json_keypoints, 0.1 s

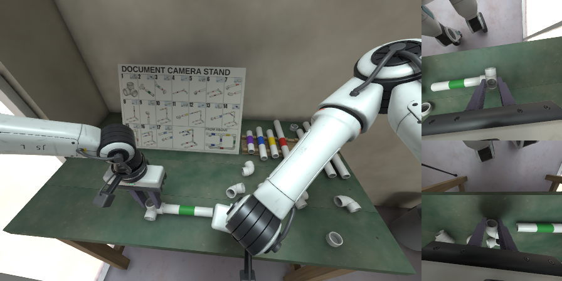R 309 -126 43, 31 -15 -94, 41 91 -1, 32. L 411 123 50, 2 0 -100, 25 97 1, 32. Base. Head -10 44. Camera 151 -14 536, 71 -12 -69, -17 -98 0
{"right": {"points": [272.0, -108.5, 155.5, 298.6, -149.8, 43.0, 320.0, -102.1, 42.7]}, "left": {"points": [408.2, 123.1, 170.4, 417.4, 148.5, 50.6, 404.1, 97.9, 50.3]}, "base": [0.0, 0.0, 0.000], "head": [-0.174, 0.767]}

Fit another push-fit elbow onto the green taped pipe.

{"right": {"points": [272.7, -98.4, 143.6, 305.9, -130.2, 30.8, 318.1, -89.4, 30.9]}, "left": {"points": [408.0, 123.3, 170.8, 415.9, 143.5, 50.9, 405.2, 102.6, 50.8]}, "base": [0.1, 0.0, 0.000]}
